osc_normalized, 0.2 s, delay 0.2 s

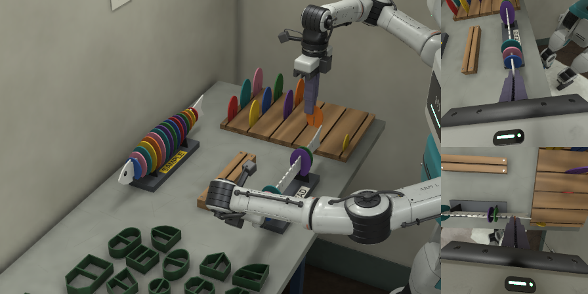R 410 -257 1051, -1 -1 -100, -51 -86 1, 3. L 546 82 942, -29 -64 -71, -91 41 0, 3. Base. Camera 563 1424 2007, 4 -84 -54, -100 -5 0

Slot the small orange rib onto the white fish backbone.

[0.019, 0.050, -0.087, -0.001, 0.002, 0.008, 1.00, 0.000, 0.000, 0.000, 0.000, 0.000, 0.000, 1.00, 0.000, 0.000, 0.000]
